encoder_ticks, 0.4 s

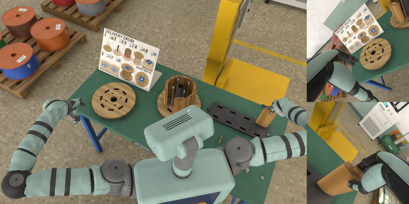R joints 92 118 -125 107 -135 39 -118, 334 -614 173, 0 0 -100, 76 -65 0, 15, tips 13 27 104, 18 54 105, 4 54 105. L joints 80 114 -73 121 121 -58 23, 398 378 346, 0 0 -100, -94 34 0, 81, tips 13 10 103, 18 -89 104, 3 -90 105. Torso joints 346. Base. Camera -258 133 1289, 57 -9 -82, -18 -98 -1
3095,3386,627,3264,512,2486,708,15,13,27,104,18,54,105,4,54,105,2962,3341,1218,3421,3421,1386,2307,81,13,10,103,18,-89,104,3,-90,105,346,0,0,2048

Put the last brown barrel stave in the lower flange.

3098,3408,665,3272,550,2521,643,0,15,44,98,17,43,101,4,47,103,2962,3341,1218,3421,3421,1386,2307,81,13,10,103,18,-89,104,3,-90,105,346,0,0,2048
